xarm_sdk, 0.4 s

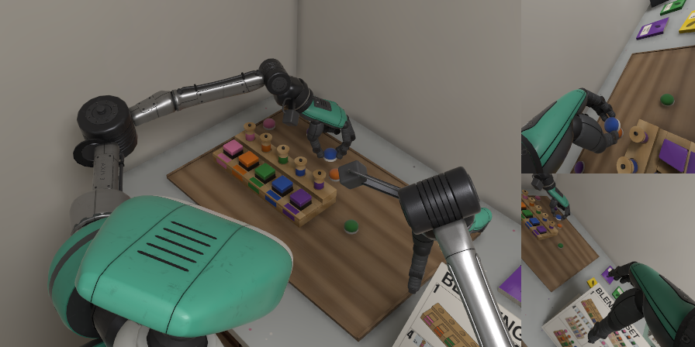R 418 -112 360, 0 -1 -100, 91 42 0, 96, tips 15 -12 123, 21 106 124, 4 106 125, -13 107 122, -28 104 102. L 621 332 120, 5 -3 -100, -87 49 -6, 23, tips 15 -28 124, 24 -65 126, 7 -67 125, -10 -41 57, -22 -41 52. Base. Camera -60 -443 1009, 40 61 -68, 83 -56 -2
right.set_servo_cartesian([417.8, -112.0, 360.1, -179.9, 0.4, 114.6])
right.set_gripper_position(850)
right.move_thumb(14.9, -12.0, 123.1)
right.move_index(21.1, 105.6, 124.2)
right.move_middle(3.9, 106.3, 125.3)
right.move_ring(-12.5, 106.7, 121.6)
right.move_little(-28.1, 104.4, 102.2)
left.set_servo_cartesian([621.4, 331.9, 120.2, -176.7, 0.0, -119.7])
left.set_gripper_position(206)
left.move_thumb(15.1, -27.7, 124.3)
left.move_index(24.4, -65.1, 125.7)
left.move_middle(6.6, -66.8, 124.9)
left.move_ring(-10.0, -41.5, 57.4)
left.move_little(-21.8, -41.3, 52.4)
base.move(0.0, 0.0, 0.0)

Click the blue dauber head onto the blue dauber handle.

right.set_servo_cartesian([418.1, -112.1, 360.1, -179.9, 0.4, 114.6])
left.set_servo_cartesian([577.3, 373.5, 119.8, -176.9, -0.4, -119.7])
left.set_gripper_position(76)
left.move_thumb(16.9, -36.5, 122.4)
left.move_index(23.3, -59.0, 124.6)
left.move_middle(5.7, -64.2, 123.7)
left.move_ring(-10.0, -42.0, 56.2)
left.move_little(-21.7, -42.0, 51.3)
